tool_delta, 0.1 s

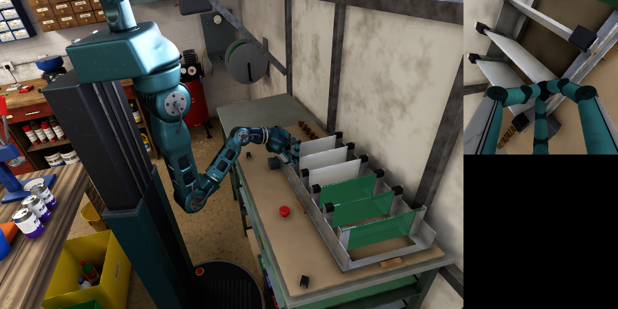R 154 627 850, 59 80 13, -78 60 -18, 15, tips 0 -9 148, 17 10 152, -16 9 152. Base. Camera 766, -8 57 82, 99 14 0

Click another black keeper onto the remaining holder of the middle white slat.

R499497497500500500503t500497500i501500500m499501500 B500500500
